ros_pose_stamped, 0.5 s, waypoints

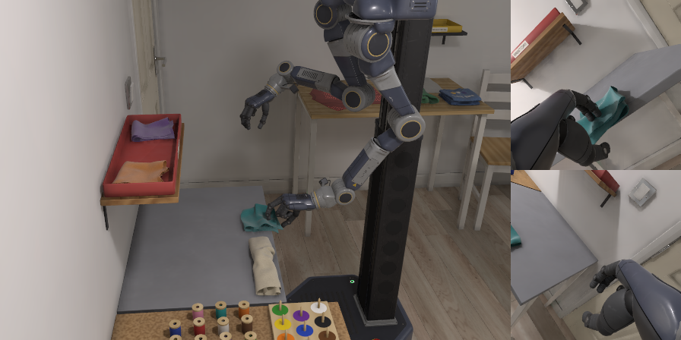R 345 -243 203, 19 8 -98, 89 41 20, 39, tips 15 20 124, 24 74 125, 6 74 125, -10 41 66, -22 39 59. L 299 112 6, 56 -2 -83, -83 3 -56, 44, tips 15 -18 124, 24 -77 125, 6 -77 125, -10 -40 66, -21 -39 60. Base. Camera 515 1616 942, -8 -89 -44, -100 9 0
right_pose: {position: {x: 0.3448, y: -0.2433, z: 0.2029}, orientation: {x: 0.535, y: 0.838, z: 0.086, w: 0.056}}
right_gripper: {position: 0.0392}
right_thumb: {thumb_x: 0.0147, thumb_y: 0.0199, thumb_z: 0.1244}
right_index: {index_x: 0.0242, index_y: 0.0740, index_z: 0.1255}
right_middle: {middle_x: 0.0062, middle_y: 0.0742, middle_z: 0.1252}
right_ring: {ring_x: -0.0098, ring_y: 0.0405, ring_z: 0.0663}
right_little: {little_x: -0.0216, little_y: 0.0387, little_z: 0.0594}
left_pose: {position: {x: 0.2987, y: 0.1123, z: 0.0059}, orientation: {x: -0.664, y: 0.688, z: -0.208, w: 0.203}}
left_gripper: {position: 0.0436}
left_thumb: {thumb_x: 0.0150, thumb_y: -0.0183, thumb_z: 0.1245}
left_index: {index_x: 0.0238, index_y: -0.0766, index_z: 0.1254}
left_middle: {middle_x: 0.0065, middle_y: -0.0772, middle_z: 0.1252}
left_ring: {ring_x: -0.0097, ring_y: -0.0403, ring_z: 0.0659}
left_little: {little_x: -0.0213, little_y: -0.0393, little_z: 0.0595}
base: {forward: 0.0000, left: 0.0000, turn_left: 0.000}

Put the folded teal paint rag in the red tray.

right_pose: {position: {x: 0.3446, y: -0.2433, z: 0.2029}, orientation: {x: 0.535, y: 0.838, z: 0.085, w: 0.056}}
right_gripper: {position: 0.0394}
right_thumb: {thumb_x: 0.0148, thumb_y: 0.0200, thumb_z: 0.1244}
right_index: {index_x: 0.0242, index_y: 0.0740, index_z: 0.1254}
right_middle: {middle_x: 0.0061, middle_y: 0.0738, middle_z: 0.1251}
right_ring: {ring_x: -0.0098, ring_y: 0.0406, ring_z: 0.0660}
right_little: {little_x: -0.0214, little_y: 0.0387, little_z: 0.0594}
left_pose: {position: {x: 0.3085, y: 0.1121, z: 0.0054}, orientation: {x: -0.664, y: 0.689, z: -0.207, w: 0.203}}
left_gripper: {position: 0.0325}
left_thumb: {thumb_x: 0.0150, thumb_y: -0.0235, thumb_z: 0.1235}
left_index: {index_x: 0.0237, index_y: -0.0716, index_z: 0.1251}
left_middle: {middle_x: 0.0065, middle_y: -0.0717, middle_z: 0.1254}
left_ring: {ring_x: -0.0098, ring_y: -0.0400, ring_z: 0.0657}
left_little: {little_x: -0.0213, little_y: -0.0393, little_z: 0.0586}
base: {forward: 0.0000, left: -0.0001, turn_left: 0.000}
